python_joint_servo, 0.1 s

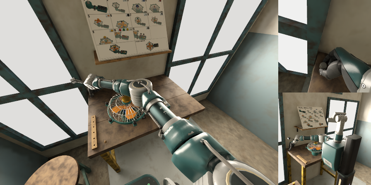R joints 82 -1 -94 44 63 -49 72, 705 131 16, 5 34 -94, 99 -16 -1, 13, tips 15 28 124, 15 67 125, 7 44 74, -10 40 66, -22 39 59. Torso joints 562. Base. Head -21 43. Camera 71 -30 498, 71 -26 -66, -36 -93 -2
arm.servo_j([1.427, -0.010, -1.641, 0.773, 1.101, -0.859, 1.262])
arm.gripper.move(0.013)
arm.move_thumb(0.015, 0.028, 0.124)
arm.move_index(0.015, 0.067, 0.125)
arm.move_middle(0.007, 0.044, 0.074)
arm.move_ring(-0.010, 0.040, 0.066)
arm.move_little(-0.022, 0.039, 0.059)
torso.move(0.562)
base.move(0.000, 0.000, 0.000)
head.move(-0.364, 0.759)

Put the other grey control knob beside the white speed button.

arm.servo_j([1.425, -0.010, -1.640, 0.772, 1.102, -0.856, 1.261])
arm.gripper.move(0.000)
arm.move_thumb(0.015, 0.033, 0.123)
arm.move_index(0.016, 0.062, 0.124)
arm.move_middle(0.007, 0.044, 0.073)
arm.move_ring(-0.010, 0.040, 0.065)
arm.move_little(-0.021, 0.039, 0.059)
